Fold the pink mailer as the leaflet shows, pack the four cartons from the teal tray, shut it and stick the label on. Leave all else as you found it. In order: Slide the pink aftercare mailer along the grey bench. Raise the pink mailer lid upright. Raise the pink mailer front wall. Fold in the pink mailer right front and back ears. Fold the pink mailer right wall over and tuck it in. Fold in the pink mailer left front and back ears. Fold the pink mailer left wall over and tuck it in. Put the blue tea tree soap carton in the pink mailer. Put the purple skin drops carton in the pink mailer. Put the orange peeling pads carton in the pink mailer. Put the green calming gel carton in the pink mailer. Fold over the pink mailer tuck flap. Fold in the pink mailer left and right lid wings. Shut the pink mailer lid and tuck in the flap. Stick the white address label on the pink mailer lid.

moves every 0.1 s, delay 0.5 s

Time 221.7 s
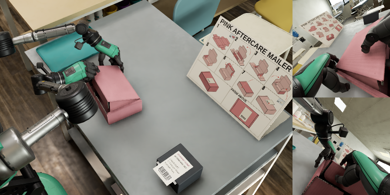C551 R446739472557575532566434537021t516522625i515572625m506543574r490541566l478539559e451679390 L461755495507598481402511519047t515496624i515410625m507457574r490459565l479461559e353715493

Rt499509499i501492499m500500498r500500499l501500499 Li501501500
R503500499497500505500m500500497r500500497l501501498
R503498497492501513500e508493489
R503496496489501519500m500500497r500500497l500501498
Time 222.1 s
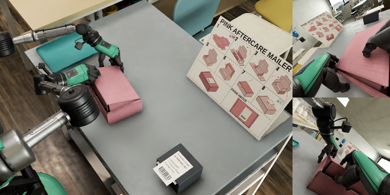C551 R446741471554579530569438538024t516520624i515573625m506543574r490541566l478539559e451680389 L461755495507598481402511519047t515496624i515410626m506457574r490459565l479461559e353715493

R503496496488500522500t500507499l500500498
R501500496488500523500t500505499m500500498r500501498e510497484 Li500502500
R499507496488500523500m500501498r500501498l500500498 Lm500500502
R498511498489500520500t500503500m500500497r500501497
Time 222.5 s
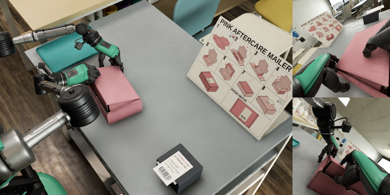C551 R446741471549582528572443540022t516521624i516572626m506543572r490541564l479539558e453679387 L461755494507598481402511519047t515496624i515410626m506457574r490459565l479461559e353715493

R499514499491499516500t499495501i499503500m500500502r500500503l501498503
R500512500494499511500i499505501l500499503 Lm500499502
R501506500497500505500i499505501m500500503l500499503
Ri499505501m500500502r500500502
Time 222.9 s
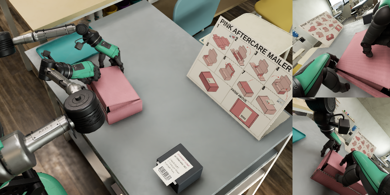C551 R446741469525596514584472546016t516526624i516570625m506543569r490541562l479540556e457677382 L461755494507598481402510519047t515496624i515411626m506457573r490459565l479461559e353715493

Ri499506501m500500502l500500502
R501504500m500500502r500499501
R508493496502499500500t500504499i500499500m500500503r500499501 L501500501t500498500m500500501
R520473489507497500500t501513497i501489498m500501500r500500499l501501499e514486471 L503496503t500489500i501510500m500500499r500500499l500500499
